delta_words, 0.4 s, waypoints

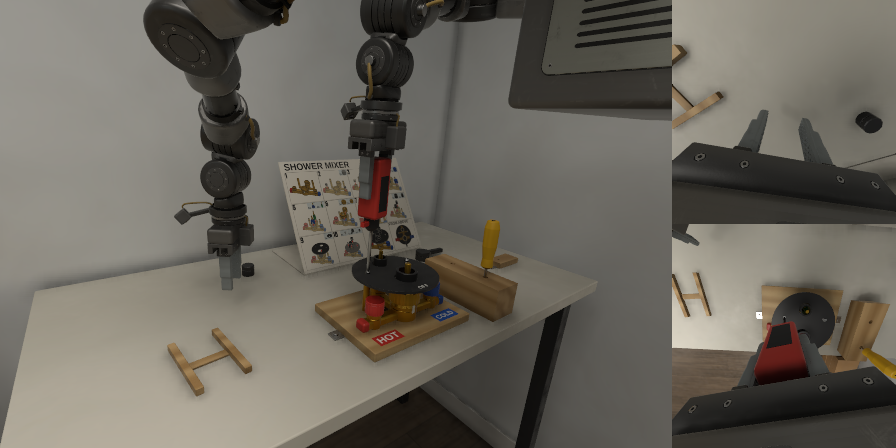R 73 124 638, -1 100 2, 63 0 77, 42. L -199 325 672, 0 100 1, 4 -1 100, 44. Base. Camera 386, 1 29 96, 100 -4 0

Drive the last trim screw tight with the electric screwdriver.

R right 1 up 6 near 1 tipaway 0 close 10 L right 0 B500500500
